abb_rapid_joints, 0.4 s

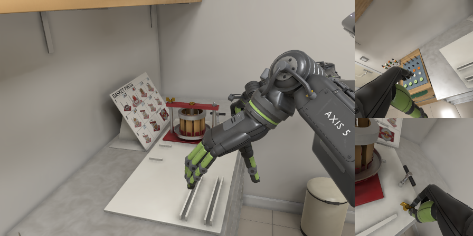R joints 90 111 -105 113 47 -65 79, 289 -615 53, 0 0 -100, 44 -90 0, 0, tips 15 41 124, 16 55 126, 7 43 67, -10 40 59, -21 40 53. L joints 112 65 -73 124 87 -96 58, 404 246 318, 0 -1 -100, -100 -1 0, 96, tips 15 12 123, 21 -106 124, 4 -106 125, -13 -107 122, -28 -104 102. Torso joints 426. Base. Camera 436 693 626, 10 -92 -39, -99 -10 -4
T_ROB_R: MoveAbsJ [90.3,111.2,-104.7,113.3,46.8,-65.3,79.1], vmax, fine, tool0;
T_ROB_R: g_MoveTo 0.0;
T_ROB_R: Set_thumb [14.8,41.4,124.1];
T_ROB_R: Set_index [16.1,55.1,125.5];
T_ROB_R: Set_middle [6.7,43.4,66.8];
T_ROB_R: Set_ring [-10.0,39.8,58.7];
T_ROB_R: Set_little [-21.2,39.8,53.2];
T_ROB_L: MoveAbsJ [112.0,64.9,-73.4,123.5,86.6,-96.0,58.2], vmax, fine, tool0;
T_ROB_L: g_MoveTo 96.0;
T_ROB_L: Set_thumb [15.1,12.0,123.1];
T_ROB_L: Set_index [21.1,-105.6,124.2];
T_ROB_L: Set_middle [4.0,-106.2,125.3];
T_ROB_L: Set_ring [-12.5,-106.9,121.5];
T_ROB_L: Set_little [-28.1,-104.4,102.2];
Set_torso [425.7];
Set_base [0.0,0.0,0.0];

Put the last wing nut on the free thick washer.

T_ROB_R: MoveAbsJ [92.8,110.5,-90.2,116.0,57.3,-75.4,65.1], vmax, fine, tool0;
T_ROB_R: Set_thumb [16.9,53.6,119.9];
T_ROB_R: Set_index [19.0,42.1,120.1];
T_ROB_R: Set_middle [6.7,44.5,63.1];
T_ROB_R: Set_ring [-10.6,41.6,56.2];
T_ROB_R: Set_little [-21.0,40.6,51.9];
T_ROB_L: MoveAbsJ [111.9,64.9,-73.4,123.6,86.5,-95.9,58.3], vmax, fine, tool0;
Set_base [-0.1,0.1,0.0];
